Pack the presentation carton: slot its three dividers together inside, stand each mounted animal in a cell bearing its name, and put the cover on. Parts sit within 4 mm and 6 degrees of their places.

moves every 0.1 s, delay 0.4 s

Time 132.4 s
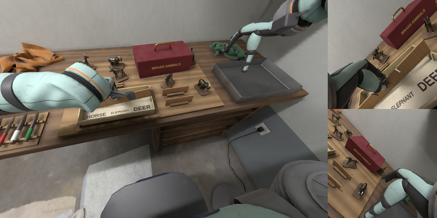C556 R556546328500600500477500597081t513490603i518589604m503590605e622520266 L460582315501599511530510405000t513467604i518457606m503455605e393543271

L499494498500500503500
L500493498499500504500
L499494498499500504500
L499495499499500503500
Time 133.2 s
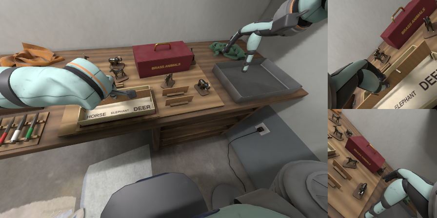C556 R556546328500600500477500597081t513490603i518589604m503590605e622520266 L459580315496599510529511405000t513467604i518457606m503455605e395540272

hold
L499499498
L499499497
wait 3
L500500499
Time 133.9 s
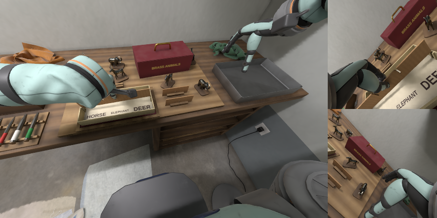C556 R556546328500600500476500597081t513490603i518589604m503590605e622520266 L459579315494599509529510405000t513467604i518457606m503455605e395539273

L499501500499499500500
L499502500499499501500
L500503499
L501504499499500501500
L501504499499500502500
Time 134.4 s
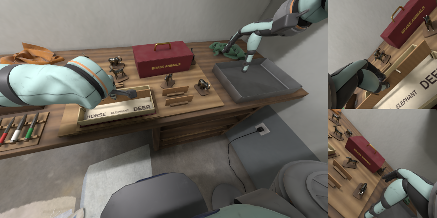C556 R556546328500600500476500597081t513490603i518589604m503590605e622520266 L459579315494599509529510405000t513467604i518457606m503455605e395539273

L500503499
L500503499
L500503499
L499503499
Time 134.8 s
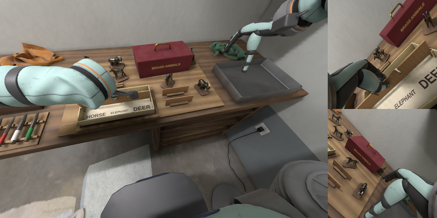C556 R556546328500600500476500597081t513490603i518589604m503590605e622520266 L459581315493599507530509405000t513467604i518457606m503455605e396539273

L499503499500500501500
L500503499
L500503499
L500504498
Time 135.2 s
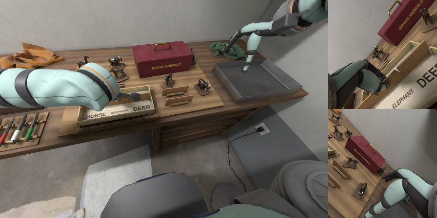C556 R556546328500600500476500597081t513490603i518589604m503590605e622520266 L460583315491599507530509405000t513467604i518457606m503455605e397540274

L500503498
hold
hold
L499499499
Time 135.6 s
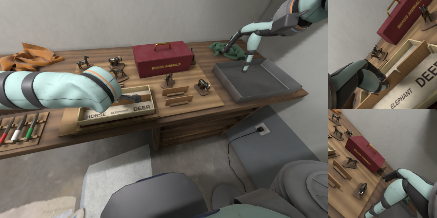C556 R556546328500600500476500597081t513490603i518589604m503590605e622520266 L459585315490599507530509405000t513467604i518457606m503455605e397541274

hold
hold
hold
hold
